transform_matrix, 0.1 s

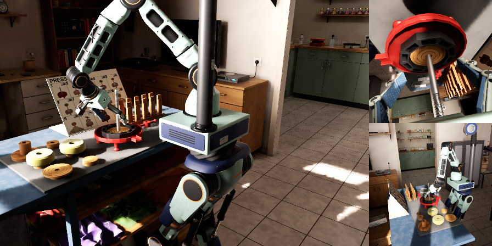R 416 130 929, 15 -62 -77, 97 22 1, 118. Base. Camera -650 911 1363, 61 -72 -33, -76 -65 1
matrix: -0.168 0.975 0.148 0.416 0.749 0.224 -0.623 0.130 -0.641 0.006 -0.768 0.929; gripper: 0.118
base: 0.000 0.000 0.000

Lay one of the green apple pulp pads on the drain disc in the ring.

matrix: -0.214 0.959 0.185 0.422 0.737 0.283 -0.613 0.164 -0.641 0.006 -0.768 0.943
